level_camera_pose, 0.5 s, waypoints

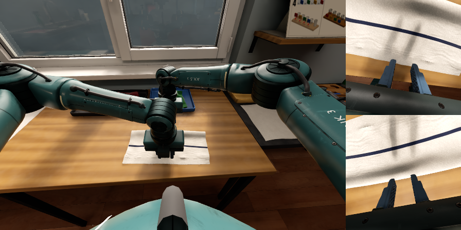R -18 398 385, 1 99 -16, -100 1 1, 32. L -25 398 244, 0 99 13, 100 0 -1, 32. Base. Head 0 41. Camera 447, 0 66 75, 100 0 0
R496599346501599484400501501032 L494599311500599513600500499032 B500500500 E500500

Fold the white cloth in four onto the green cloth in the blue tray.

R495609344501599484400501501032 L494609312500599513600500499032
